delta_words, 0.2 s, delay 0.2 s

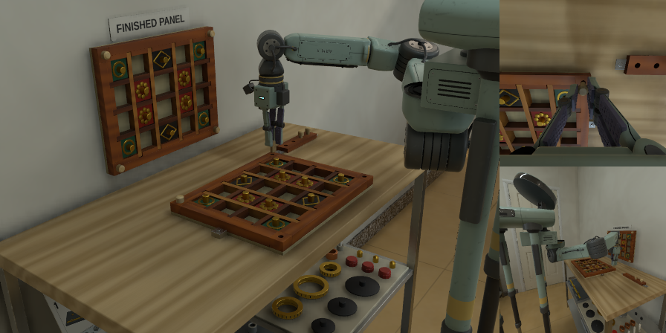R 45 473 1354, 0 100 0, 61 0 79, 16. Base. Camera 548, -1 38 93, 100 3 0

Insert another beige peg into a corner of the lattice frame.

R right 1 down 7 tipaway 0 close 16 B500500500
